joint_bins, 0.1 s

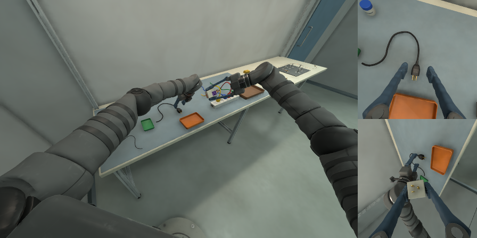R joints 79 21 -64 55 -88 83 -151, 700 0 236, 5 83 -55, -42 -48 -77, 38. L joints 84 7 -96 40 -148 95 60, 778 196 71, 32 38 -86, 77 -64 0, 56. Camera 100 21 589, 70 19 -69, 26 -97 0

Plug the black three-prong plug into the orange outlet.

128 128 128 128 128 128 128 57 125 126 128 121 130 123 126 115
